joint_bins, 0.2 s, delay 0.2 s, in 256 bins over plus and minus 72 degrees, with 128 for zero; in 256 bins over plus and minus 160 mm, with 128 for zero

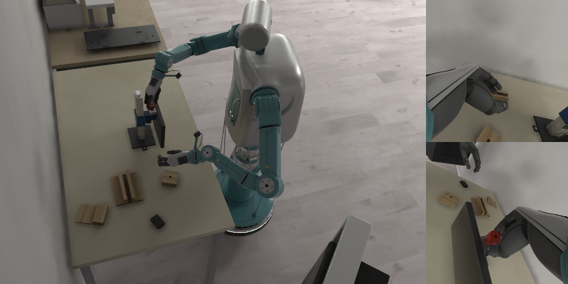R joints 50 33 -50 103 59 -61 -5, 503 -76 219, 8 11 -99, 56 82 14, 24, tips 16 20 125, 15 74 126, 6 44 74. L joints -2 62 -25 131 -3 -41 128, 448 236 223, 48 -67 -57, -81 -58 0, 30, tips 16 -24 124, 21 -70 125, 4 -69 125. Torso joints 351. Base. Camera 465 1312 1596, -13 -63 -76, -99 10 9

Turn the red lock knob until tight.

139 115 126 97 148 103 81 65 128 128 128 128 128 128 128 128 128 128 128 128 128 128 128 128 81 128 128 128 128 128 128 128 128 128 128 128 128 128
